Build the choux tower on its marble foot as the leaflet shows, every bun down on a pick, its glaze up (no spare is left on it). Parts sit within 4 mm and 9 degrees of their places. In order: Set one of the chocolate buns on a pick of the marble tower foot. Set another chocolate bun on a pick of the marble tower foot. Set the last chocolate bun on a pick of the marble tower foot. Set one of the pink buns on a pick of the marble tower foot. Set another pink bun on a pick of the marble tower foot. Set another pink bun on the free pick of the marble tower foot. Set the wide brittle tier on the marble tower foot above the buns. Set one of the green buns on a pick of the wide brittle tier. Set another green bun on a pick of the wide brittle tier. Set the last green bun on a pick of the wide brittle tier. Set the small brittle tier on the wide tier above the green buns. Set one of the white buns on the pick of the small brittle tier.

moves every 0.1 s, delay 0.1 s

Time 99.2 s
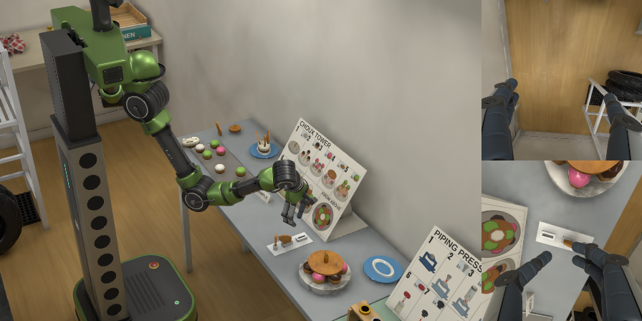C534 R546831660501600500437500422030t500476645i512524646m488523646e462817673 L327847912500600500413500451126t500575645i512426647m488426647e359807837

R474505559501494501500
R474506558501494500500
R474506558501494500500
R473506558501494500500
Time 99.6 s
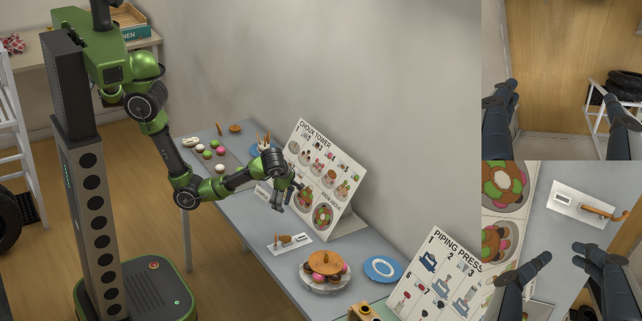C534 R537833681500600500444500417030t500476645i512524646m488523646e452822681 L327847912500600500413500451126t500575645i512426647m488426647e359807838

R474506558501494500500
R474506558501494500500
R474506558501494500500
R473506558500494501500
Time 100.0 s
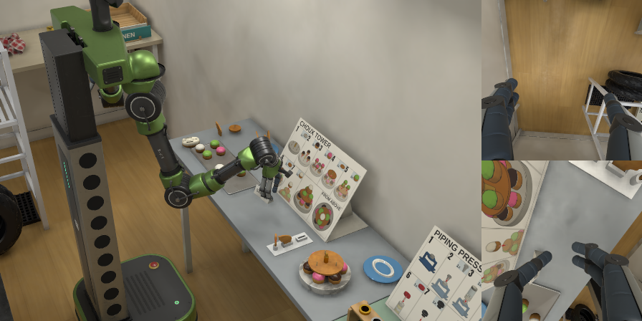C534 R527835702500600500450500413030t500476645i512524646m488523646e443824686 L327847912500600500413500451126t500575645i512426647m488426647e359807837

R474505558501494500500
R474505558501494500500
R474506558501494500500
R474506558501494500500
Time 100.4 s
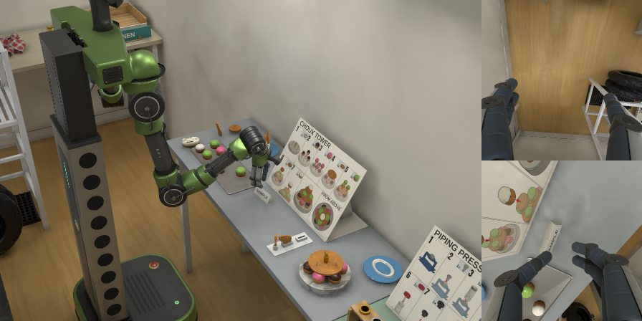C534 R518837724500600500456500410030t500476645i512524646m488523646e437825689 L327847912500600500413500451126t500575645i512426647m488426647e359807837

R474506558501494500500
R474506558501494500500
R473506558501494500500
R474507556501494500500
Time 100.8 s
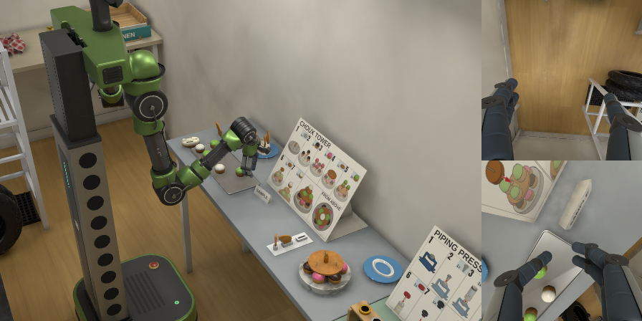C534 R508840745500600500463500407030t500476645i512524646m488523646e435825692 L327847912500600500413500451126t500575645i512426647m488426647e359807837

R478507547501495500500
R484506536501496500500
R491503520
R496501508
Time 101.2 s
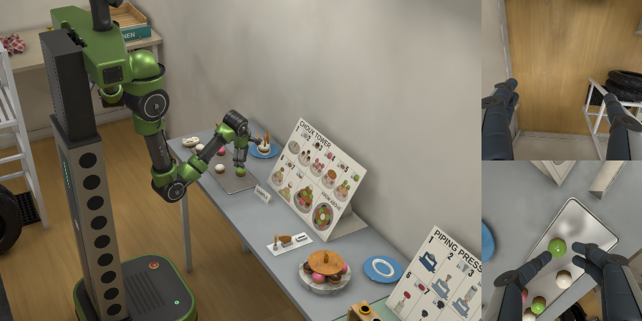C534 R501842761501600500469500405030t500476645i512524646m488523646e436825695 L327847912500600500413500451126t500575645i512426647m488426647e359807837

hold
hold
hold
hold
hold
